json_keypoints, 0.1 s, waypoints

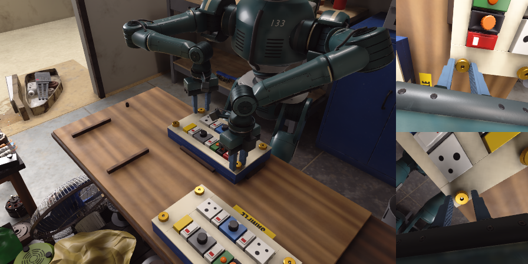R 319 -100 74, 0 1 -100, 84 -54 0, 35. L 492 148 72, 0 1 -100, -96 28 0, 28. Base. Camera 1070 424 672, -64 -46 -61, -58 81 0
{"right": {"points": [318.9, -101.2, 194.0, 296.3, -85.3, 74.0, 342.5, -115.2, 73.9]}, "left": {"points": [491.8, 146.6, 192.1, 469.0, 154.7, 72.1, 515.2, 141.1, 72.1]}, "base": [0.0, 0.0, 0.000]}

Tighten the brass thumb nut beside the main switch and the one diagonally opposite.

{"right": {"points": [318.7, -101.0, 191.6, 302.9, -90.1, 71.7, 334.5, -110.7, 71.6]}, "left": {"points": [491.4, 145.5, 192.8, 473.4, 152.5, 72.8, 509.6, 141.8, 72.7]}, "base": [0.3, -0.3, 0.001]}
